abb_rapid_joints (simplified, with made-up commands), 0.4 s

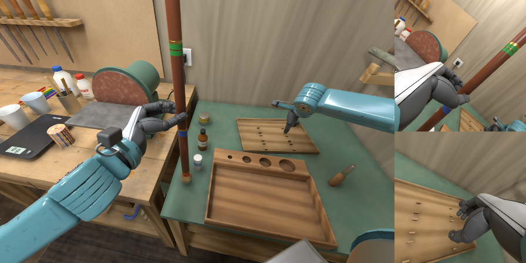R joints 59 83 -63 99 46 -73 85, 465 -570 93, -1 0 -100, 51 -86 0, 43, tips 15 18 124, 21 75 125, 4 76 125. L joints 56 21 -63 130 1 -56 137, 448 -102 316, 14 -99 -9, -99 -14 0, 18, tips 15 -29 124, 20 -61 125, 3 -62 125. Torso joints 280. Base. Head -22 44. Camera 155 -31 539, 67 -27 -69, -38 -93 0
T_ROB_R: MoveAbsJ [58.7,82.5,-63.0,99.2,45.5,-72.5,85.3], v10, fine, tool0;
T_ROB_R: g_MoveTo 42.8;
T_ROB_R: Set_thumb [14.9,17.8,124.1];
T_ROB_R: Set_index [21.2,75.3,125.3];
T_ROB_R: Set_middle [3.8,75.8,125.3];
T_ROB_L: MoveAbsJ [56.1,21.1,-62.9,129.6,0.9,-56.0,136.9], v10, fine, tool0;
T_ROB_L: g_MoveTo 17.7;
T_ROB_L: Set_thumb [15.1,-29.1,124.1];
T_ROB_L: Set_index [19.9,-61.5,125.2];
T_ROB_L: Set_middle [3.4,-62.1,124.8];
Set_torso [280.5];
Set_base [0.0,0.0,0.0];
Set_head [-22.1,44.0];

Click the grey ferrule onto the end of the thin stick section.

T_ROB_R: MoveAbsJ [58.9,81.9,-62.9,96.7,45.9,-71.3,83.6], v30, fine, tool0;
T_ROB_R: g_MoveTo 42.1;
T_ROB_R: Set_thumb [14.9,18.1,124.0];
T_ROB_R: Set_index [21.2,75.2,125.3];
T_ROB_R: Set_middle [4.5,75.3,124.7];
T_ROB_L: MoveAbsJ [55.9,21.2,-63.0,129.4,0.8,-55.8,136.9], v10, fine, tool0;
T_ROB_L: g_MoveTo 3.0;
T_ROB_L: Set_thumb [16.5,-67.1,107.1];
T_ROB_L: Set_index [19.8,-37.7,115.1];
T_ROB_L: Set_middle [4.6,-48.5,118.8];
Set_base [0.0,0.2,0.0];
